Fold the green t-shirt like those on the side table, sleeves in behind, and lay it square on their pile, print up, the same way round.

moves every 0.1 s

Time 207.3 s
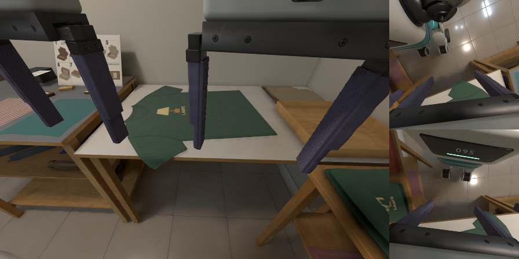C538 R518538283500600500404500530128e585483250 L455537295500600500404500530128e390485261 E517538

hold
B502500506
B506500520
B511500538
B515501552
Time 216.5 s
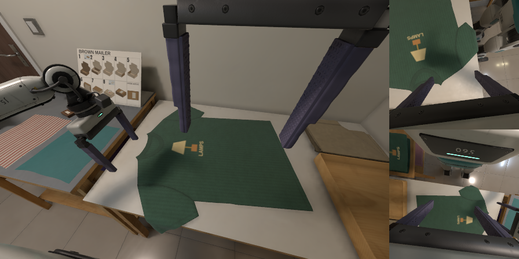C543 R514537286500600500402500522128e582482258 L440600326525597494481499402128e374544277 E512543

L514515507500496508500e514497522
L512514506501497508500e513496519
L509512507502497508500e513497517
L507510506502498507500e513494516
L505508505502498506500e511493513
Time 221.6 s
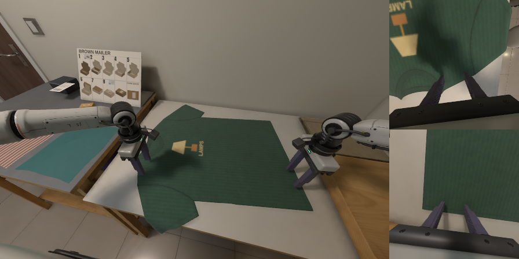C543 R597630319500600500509500600059e621531255 L448630332500600500492500400059e387546293 E512543

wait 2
E498502
E485517
E464538
E450553
E455548
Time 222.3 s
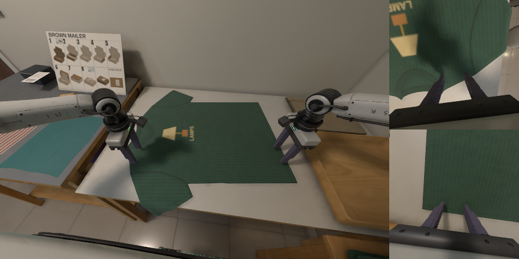C550 R585627331500600500497500600059e617528271 L436627327500600500503500400059e380543280 E506550

hold
hold
hold
hold
hold
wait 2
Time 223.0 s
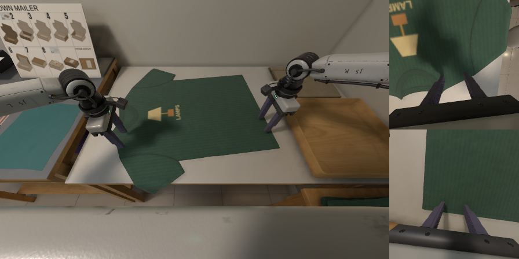C556 R575625341500600500487500599059e612526283 L427625322500600500513500401059e376541270 E500556

R500501500 L500502500
R500504501 L500505501
R499506502 L500508502
R499505503 L500508502
L499507502
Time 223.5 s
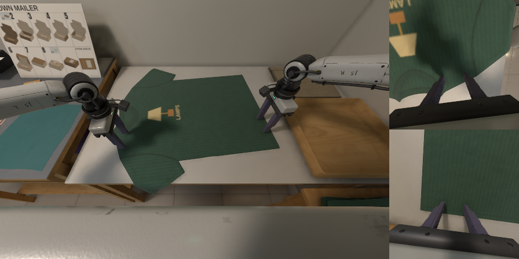C556 R575627341500600500487500599059e611527284 L427629322500600500513500401059e376542271 E500556

R500501501 L499505501
R500501500 L500503500
R500502500 L501503500
L500503500
R500501500 L500503500
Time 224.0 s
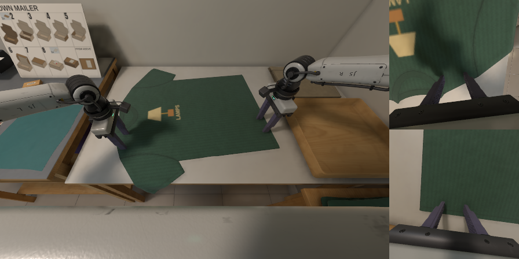C556 R575628342500600500487500599059e611528285 L427630323500600500513500401059e377543271 E500556

R500501500 L500503500
R500502500
R500502500 L500501500
L500501500
R500501500 L500502500
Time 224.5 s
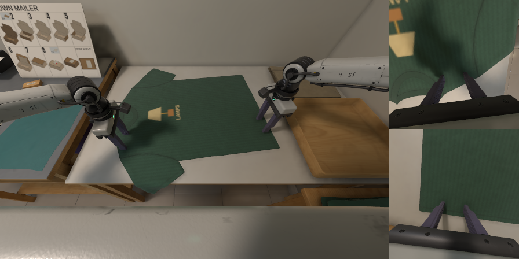C556 R575629342500600500487500599059e611528285 L427631323500600500513500401059e377543271 E500556

R500502500
L500501500
hold
hold
R500502500 L500502500
R500504500
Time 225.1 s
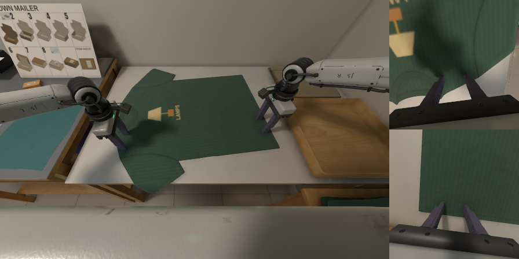C556 R575630342500600500487500599059e611528285 L427632323500600500513500401059e377544271 E500556

R500504500
R500503500 L500502500
R500502500 L500503499
hold
R500501501
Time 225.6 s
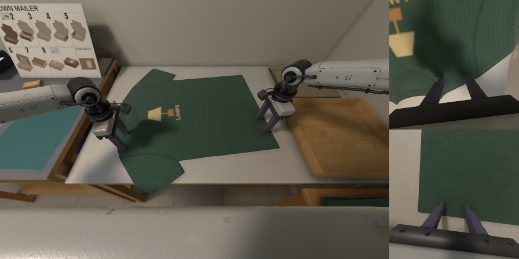C556 R575631342500600500487500599059e611529285 L427632323500600500513500401059e377544271 E500556

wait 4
R500501500
R500502500
R500502500 L500503500
R500502500
hold
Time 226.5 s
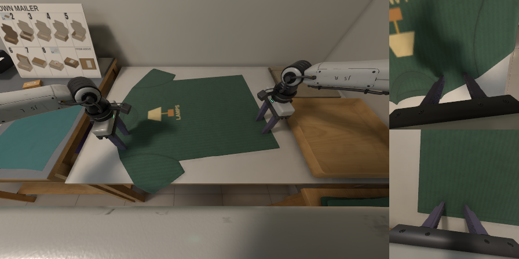C556 R575632342500600500487500599059e610530285 L427632323500600500513500401059e377544271 E500556

R500503500
hold
L500504500
hold
R500503500500500500493 L500503500500500500492
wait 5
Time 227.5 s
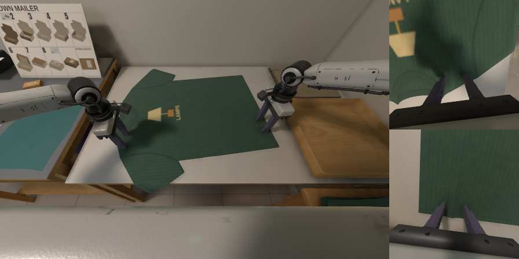C556 R575632342500600500487500599052e610530285 L427632323500600500513500401051e377544271 E500556

R500503500500500500494 L500504499500500500495
hold
hold
hold
R500503500500500500493 L499503500499500500493
hold
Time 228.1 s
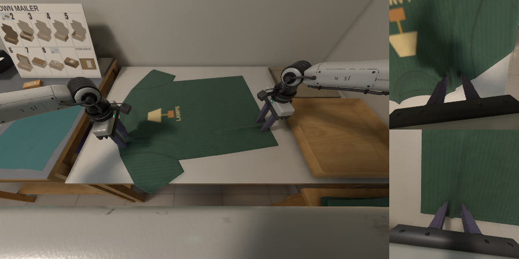C556 R575632342500600500487500599040e610530285 L427632323500600500513500401040e377544271 E500556

hold
hold
R500503500500500500495 L500503500500500500494
hold
L499503499
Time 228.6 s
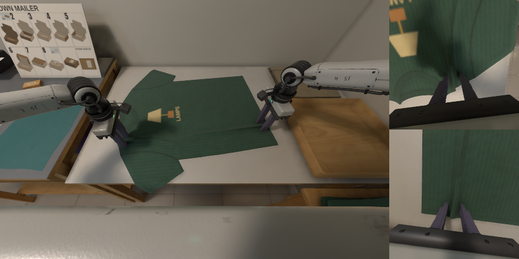C556 R575632342500600500487500599035e611530285 L427632323500600500513500401034e377544271 E500556

hold
R500503499499500500493 L500503499500500500494
hold
R500503500500500500500
hold
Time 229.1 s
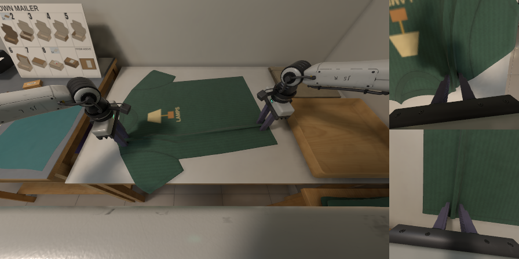C556 R575632342500600500487500599028e610530286 L427632323500600501513501401028e377544271 E500556

R500503499500500500494 L499504500499500501494
hold
R501503500
L499503499
R501503500500500500494 L499503499500499500493
hold
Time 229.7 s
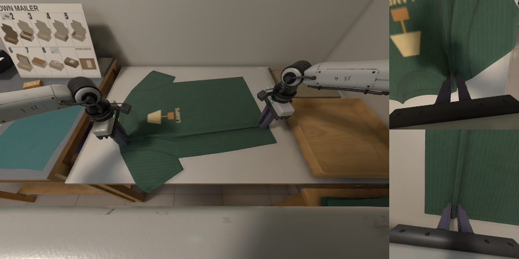C556 R575632342500600500487500599017e611530285 L427632323500600500513500401016e377544271 E500556

hold
hold
R501504500499500500493 L500504500499500500494
hold
hold
R500503499
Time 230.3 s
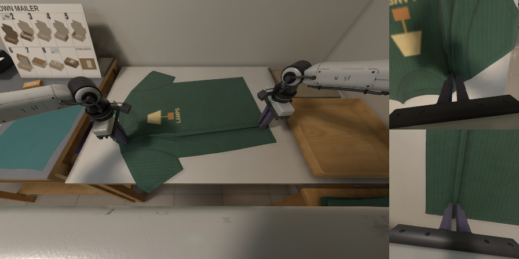C556 R575632342499600500487500599011e610530286 L427632323500600500513500401011e377544272 E500556

R500503499500500499496 L500503499500500500496
R500504500
R501504500500500500503 L499504500
hold
R501503500500500500495
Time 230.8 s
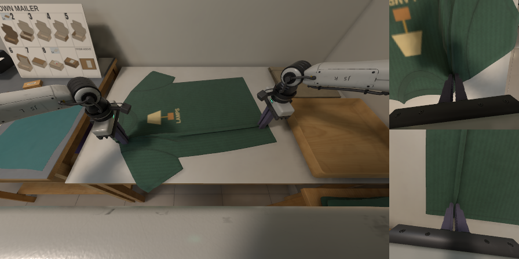C556 R575632342500600500487500599007e610530286 L427632323500600500513500401007e377544271 E500556

hold
hold
R500504500
hold
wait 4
R501503499
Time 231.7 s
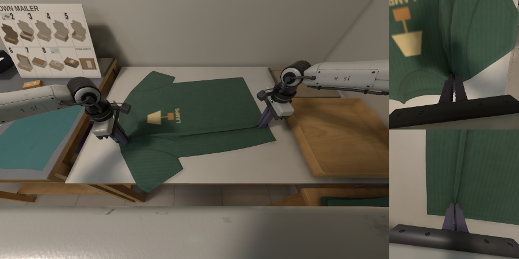C556 R575632342500600500487500599003e610530286 L427632323500600500513500401007e377544271 E500556

hold
hold
R500504500
hold
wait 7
R501503499
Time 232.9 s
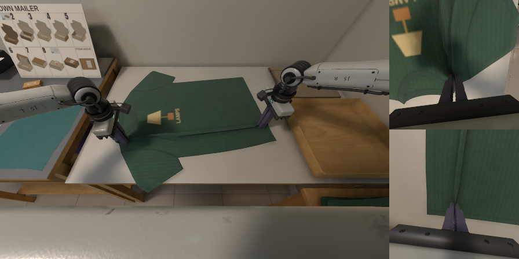C556 R575632342500600500487500599003e610530286 L427632323500600500513500401007e377544271 E500556

hold
hold
R500504500
hold
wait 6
R501503499
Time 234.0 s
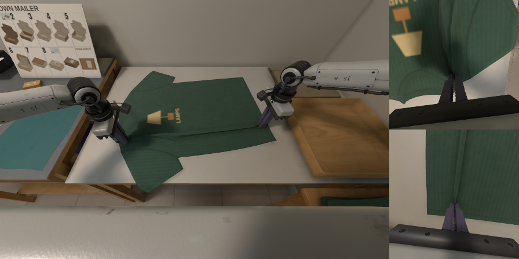C556 R575632342500600500487500599003e610530286 L427632323500600500513500401007e377544271 E500556

hold
hold
R500504500
hold
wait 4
R501503499
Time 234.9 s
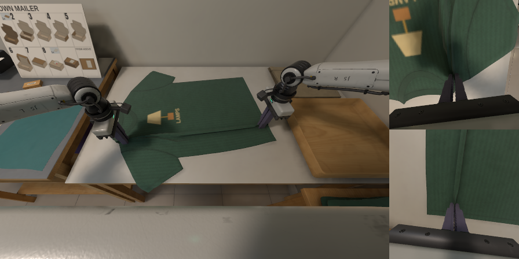C556 R575632342500600500487500599003e610530286 L427632323500600500513500401007e377544271 E500556

hold
hold
R500504500
hold
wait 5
R501503499
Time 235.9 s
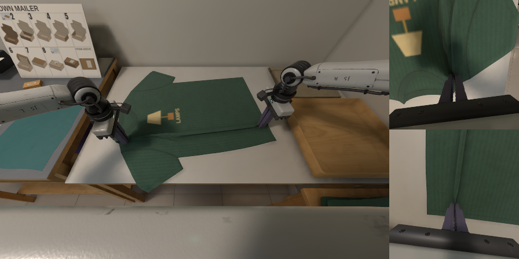C556 R575632342500600500487500599003e610530286 L427632323500600500513500401007e377544271 E500556

hold
hold
R500504500
hold
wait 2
R501503499
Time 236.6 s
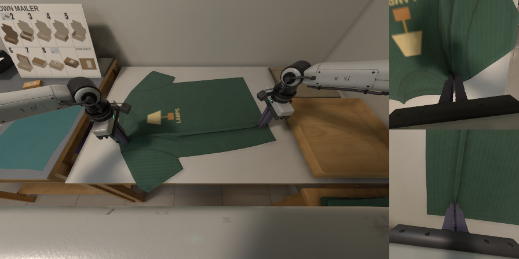C556 R575632342500600500487500599003e610530286 L427632323500600500513500401007e377544271 E500556

R501500500 L499501501
R501497500 L499497502500501500500
R501493501 L499493503
R500489501500501500500 L500489503
R500487501 L500487504
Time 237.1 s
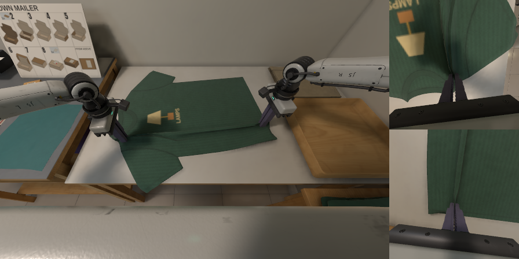C556 R575628342500600500488500599003e611528285 L427628324500600500512500401006e377543271 E500556

R501486502 L499486506500501501500
R501485502499501500500 L499485507
R501484502 L500484507499501500500
R501482503 L500482508500501500500
R501481504500501500500 L500481509500501500500
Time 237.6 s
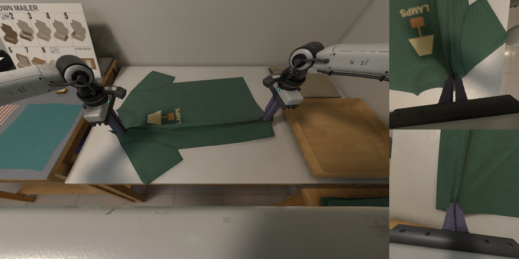C556 R575619343500600500489500599003e612525284 L427619328500600500511500401006e377540273 E500556

R501480504 L500480509500501500500
R501479504500501499500 L499479511500501500500
R501478505500502499500 L499478511500502500500
R500477506 L500477512500502500500
R500476506499502500500 L500477514500502500500
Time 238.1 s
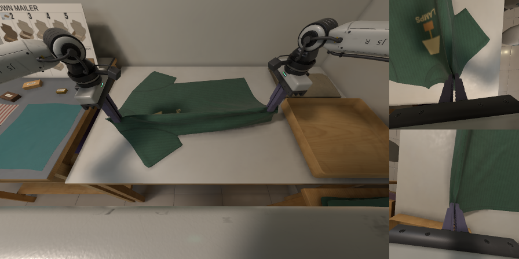C556 R576607346500600500492500600003e612521283 L427607334500600500508500400006e379536275 E500556

R501477506e495488501 L499476515500502501500
R501476507500502500500 L500476515
R500476508 L500476516500502500500
R500476508500502500500 L500476516
R500476509 L499476516500502500500
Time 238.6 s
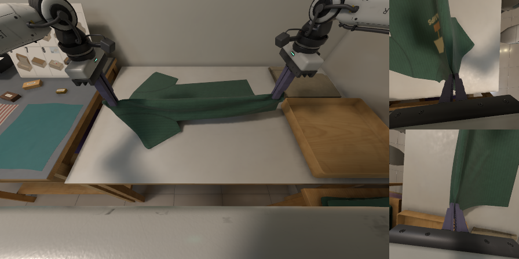C556 R576593350500600499495501600003e609515284 L427593343500600499504499400006e384532281 E500556

R500476509500502500500 L499476517
R500477508 L500477517501501501500e511487509
R501478509500502499500 L500478517501501501500
R501478509 L499478517500502500500
R500480509500501500500 L499480516500502500500
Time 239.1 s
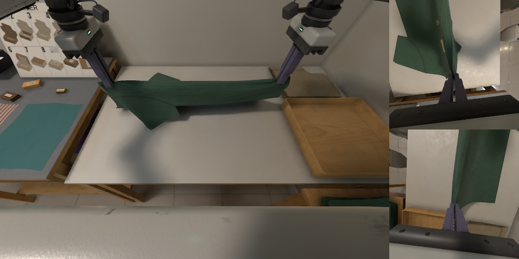C556 R576581355500600499498501600003e605511286 L427582351500600500502500400006e391525286 E500556

R500481508500501500500 L500481515
R500483507500502500500 L500482514500501501500
R500484507 L500484513
R500486506 L500487511501501500500
R500489505 L500489509501501500500
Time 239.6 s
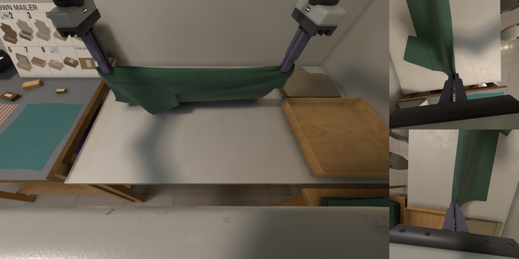C556 R576572359500600499500501600003e600508288 L427572359500600500500500400006e398521291 E500556

R500494502 L499493505
hold
hold
hold
R500500500500501500500
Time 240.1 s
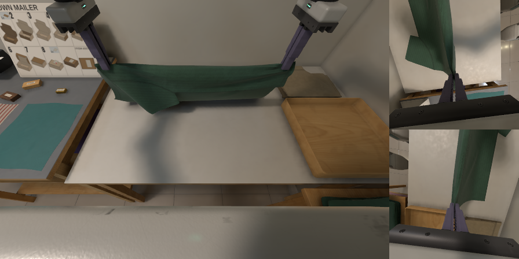C556 R576571359500600499500501600003e599508288 L427571360499600500499500400006e399520292 E500556

hold
hold
hold
L500500500
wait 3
L500500500
L500501499
R501503497501500500500 L500503497
R501506494 L500506494
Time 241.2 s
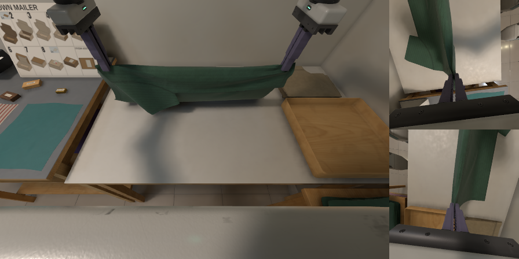C556 R576572358500600500500500600003e600508288 L427572359499600500499500400006e399520291 E500556

R500508492 L500508492
R500508491501500500500e510498493 L500508492501500500500
R500509491 L499509491
R500509490501501500500 L500509490501500500500
R500511489 L500510489501500500500
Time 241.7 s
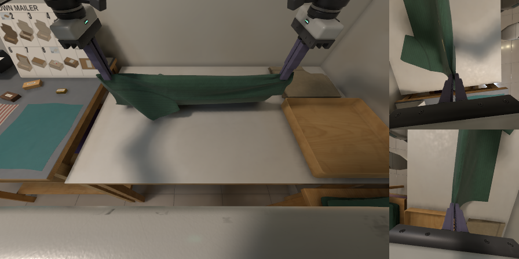C556 R576577353500600502501498600003e606508284 L427577354499600502499502400006e393523288 E500556

R500511489501500500500 L500511489
R500512488 L499512488501500499500
R500512488501500500500 L499512487
R500512487502500500500 L500512487501500500500
R500513487 L500513487501500500500
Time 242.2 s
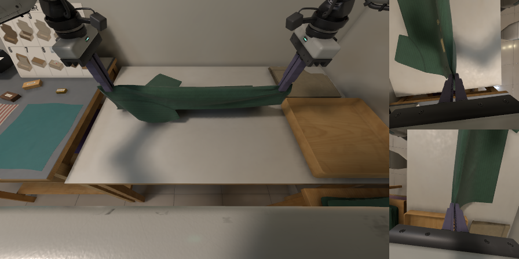C556 R576584347500600505501495600003e612510279 L427584347500600504499504400006e386527283 E500556

R501514486501500500500 L500513486501500500500
R500514486501500500500 L500514485501500500500
R500514485501501500500 L500514485501500500500
R500514485501501500500 L500514485501500500500
R500514484502500500500 L500515485501500500500
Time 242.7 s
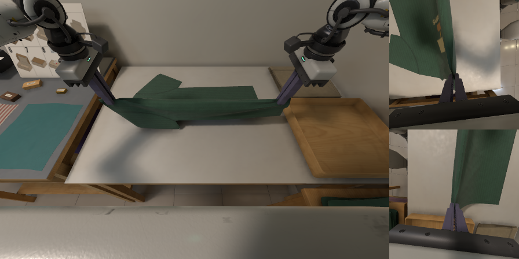C556 R576592339500600507501493600003e618513274 L427592339500600507500507400006e380530277 E500556

R500515484e509503490 L500515484501500500500
R500515484501500500500e508501490 L499514484502500500500
R500515484501500500500e509505490 L499515484
R500515484502500500500e509507490 L500515484501500499500
R501515484 L500515484501500499500
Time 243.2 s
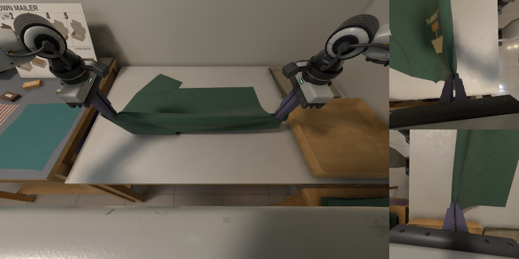C556 R576600330500599510501490599003e623516268 L427600330500600510500510400006e375533270 E500556

R500515484502500500500 L500515483502500500500
R500516484502500500500 L500515484
R500516484502500500500 L500516483502500500500
R500516484502501500500 L500516484502500500500
R500515483502501500500e509513488 L500515484502500500500
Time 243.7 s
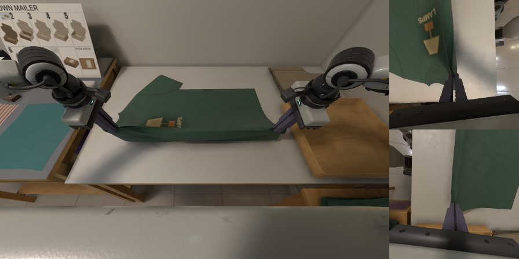C556 R575608322500599514501486599003e627520263 L427608322500599513500513401006e371536263 E500556

R500514484502500500500e509515488 L500514484502500500500
R501515484502500500500e507511489 L500514483502500500500
R500514484502500500500e506508490 L500514484502500500500
R500514484502500500500e506511489 L500514484502500500500
R500513485502500500500e506512489 L500513484
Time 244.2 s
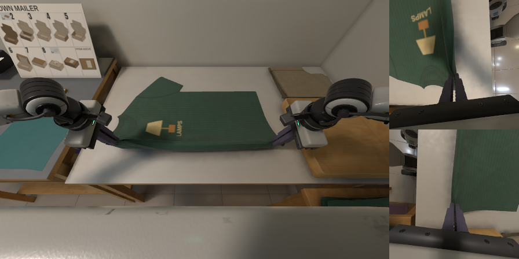C556 R575617312500598518501482598003e631527257 L427617312500598518500518402006e368538256 E500556

R500512485502500500500e505511489 L500513484501500500500
R500511485 L500511486502500500500
R500511486502500500500 L499511485502500500500
R500510486 L499509486
R500509486501500500500 L500509486501500500500
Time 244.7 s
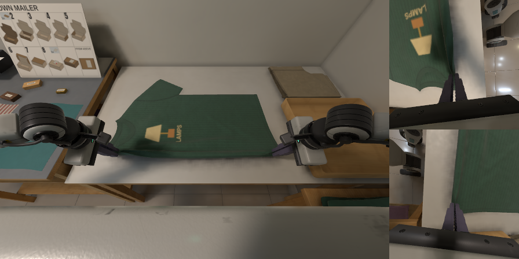C556 R575623304500598521501479598003e634531251 L426623304500598521500521402006e366539250 E500556

R500508487501500500500e504508490 L500508487502500500500
R500508487502500500500 L500508487e497500491
R500507487 L500507488501500500500e497498492
R500507488501500500500 L500506489501500500500e498497494
R500506490501500500500 L500506489501500500500e498501492
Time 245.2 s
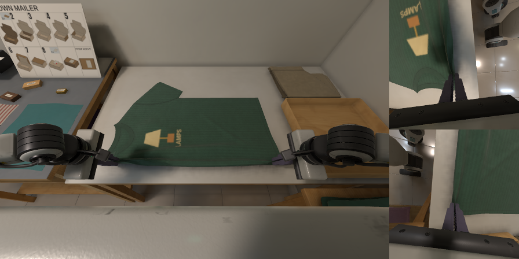C556 R575627297500597524501476597003e635534246 L427627298500597523500523403006e364539245 E500556

R501505490e502506491 L500505491501500500500e498501493
R500504491501500500500e501506492 L500504491
Re500504496 L500502495
hold
hold
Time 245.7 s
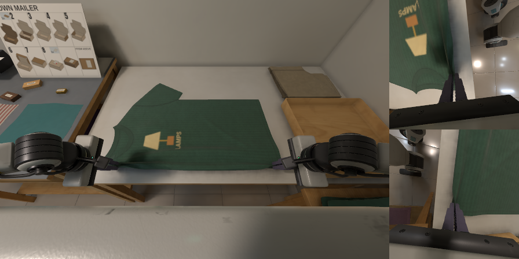C556 R575628295500597525501475597003e636536243 L427628295500597524500524403006e364540243 E500556

hold
L500500500501500500500
R500500499500500500510 L500500500501500500505
R501500498499500500505 L499500498499500500500
R501500496498500500512 L499499497498500500509
R501499496 L499499497
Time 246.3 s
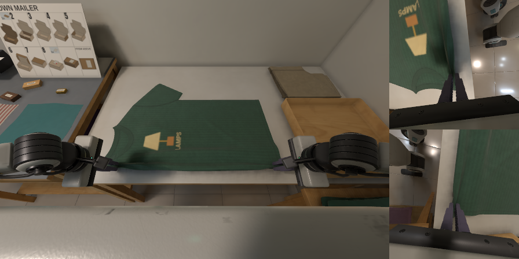C556 R575628294500597523501477597007e636536243 L426628294501597523500523403015e364539243 E500556

R500498496498500500518 L500498497499500501509
R500497496498500500500 L500498496498500501500
R500497496498500500512 L500498497497500500512
R500498495497500500500 L500498496497500500500
R500497495496500500512 L500497495497500500513
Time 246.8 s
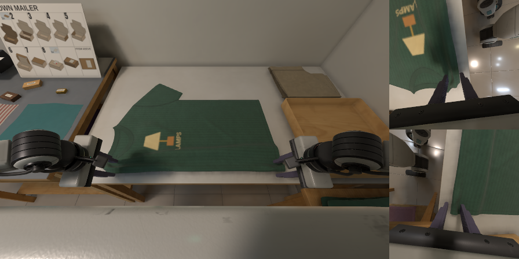C556 R576627291500598519501481598037e636535242 L426627292500598519500519402036e364539243 E500556

R500497495496500500500 L500497496497500500500
R500496496496500500511 L500496496496500500511
R500495497496500500500 L500495496496500500500
R500494498496500500500 L500494498496500500500
R500492499497500500500 L500492499497500500500
